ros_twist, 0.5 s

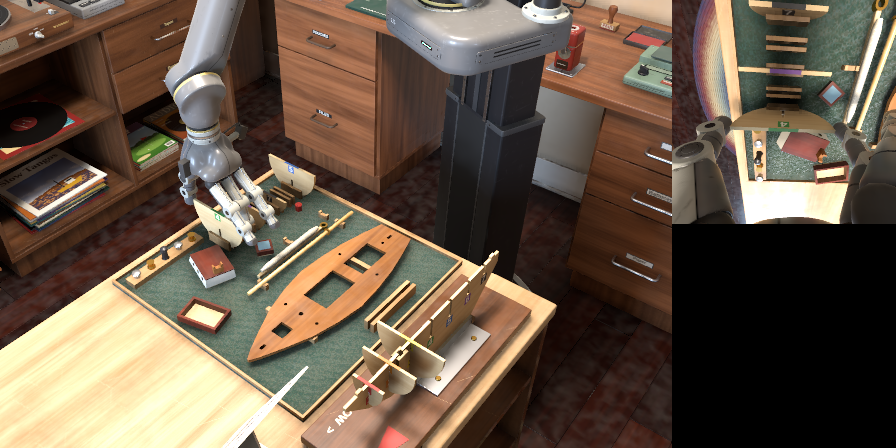R 607 58 912, -1 1 -100, -39 92 1, 140, tips 0 -83 176, 30 125 157, 0 79 178, -30 124 157. Base. Camera 888 1158 1806, -34 -69 -64, -89 46 -2

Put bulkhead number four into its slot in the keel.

twist: {linear: {x: 0.000, y: 0.003, z: 0.040}, angular: {x: 0.00, y: 0.00, z: 0.00}}
gripper: {position: 0.122}
thumb: {thumb_x: 0.000, thumb_y: 0.018, thumb_z: 0.005}
index: {index_x: 0.000, index_y: -0.026, index_z: 0.020}
middle: {middle_x: 0.000, middle_y: -0.026, middle_z: 0.004}
ring: {ring_x: 0.000, ring_y: -0.025, ring_z: 0.021}
cmd_vel: {linear: {x: 0.000, y: 0.000}, angular: {z: 0.000}}
